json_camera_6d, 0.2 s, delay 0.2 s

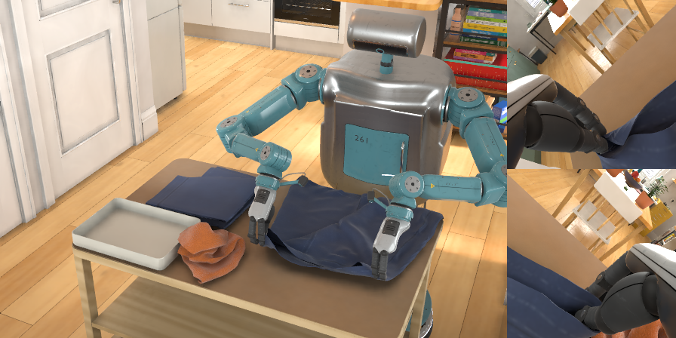R 20 187 1712, -3 91 41, -43 36 -83, 0, tips 14 40 125, 21 51 126, 4 51 125. L 311 252 1588, -3 91 41, 43 -36 83, 0, tips 15 -44 126, 22 -58 126, 4 -54 126. Base. Camera 1829, 0 -88 -47
{"right": {"position": [0.020, 0.187, 1.712], "rotation": [0.902, 0.203, -0.380, -0.430, 0.358, -0.829], "gripper": 0.000, "thumb": [0.014, 0.040, 0.125], "index": [0.021, 0.051, 0.126], "middle": [0.004, 0.051, 0.125]}, "left": {"position": [0.311, 0.252, 1.588], "rotation": [-0.904, -0.198, 0.380, 0.428, -0.363, 0.828], "gripper": 0.000, "thumb": [0.015, -0.044, 0.126], "index": [0.022, -0.058, 0.126], "middle": [0.004, -0.054, 0.126]}, "base": [0.000, 0.000, 0.000]}

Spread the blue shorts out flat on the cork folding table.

{"right": {"position": [0.019, 0.203, 1.706], "rotation": [0.902, 0.201, -0.382, -0.431, 0.380, -0.818], "gripper": 0.000, "thumb": [0.017, 0.056, 0.119], "index": [0.020, 0.040, 0.121], "middle": [0.004, 0.046, 0.123]}, "left": {"position": [0.303, 0.273, 1.577], "rotation": [-0.903, -0.203, 0.378, 0.429, -0.387, 0.816], "gripper": 0.000, "thumb": [0.016, -0.061, 0.120], "index": [0.021, -0.047, 0.122], "middle": [0.004, -0.048, 0.123]}, "base": [0.000, 0.000, 0.000]}
